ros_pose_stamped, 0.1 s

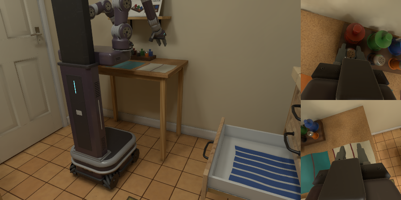R 451 -299 954, 64 -4 -77, -7 -100 -1, 38. L 618 92 839, 65 5 -76, 7 -100 0, 32. Base. Camera -1068 -939 1167, 83 41 -38, 44 -90 -2
right_pose: {position: {x: 0.4509, y: -0.2993, z: 0.9538}, orientation: {x: 0.939, y: -0.035, z: 0.342, w: 0.009}}
right_gripper: {position: 0.0378}
left_pose: {position: {x: 0.6179, y: 0.0916, z: 0.8385}, orientation: {x: -0.937, y: -0.034, z: -0.346, w: 0.014}}
left_gripper: {position: 0.0317}
base: {forward: 0.0000, left: 0.0000, turn_left: 0.000}

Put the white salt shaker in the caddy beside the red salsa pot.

right_pose: {position: {x: 0.4511, y: -0.2994, z: 0.9536}, orientation: {x: 0.939, y: -0.035, z: 0.342, w: 0.009}}
left_pose: {position: {x: 0.6178, y: 0.0920, z: 0.8386}, orientation: {x: -0.937, y: -0.034, z: -0.346, w: 0.014}}
left_gripper: {position: 0.0527}
base: {forward: -0.0001, left: -0.0001, turn_left: 0.000}
